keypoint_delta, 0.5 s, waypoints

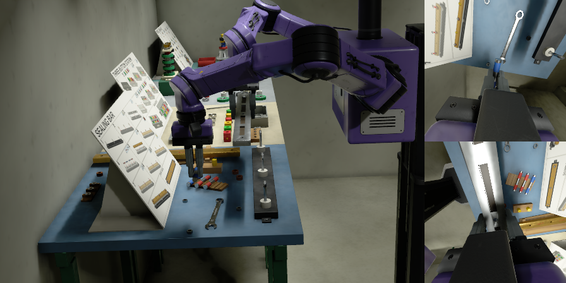R 59 449 1600, 0 100 0, -100 0 7, 44. L -73 510 1331, 0 100 0, 100 0 -5, 11. Base. Camera 655, -2 31 95, 100 6 0

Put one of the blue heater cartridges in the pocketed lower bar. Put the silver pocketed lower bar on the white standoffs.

R505573494497500501509501498 L500499501496501499505501499 B500500500
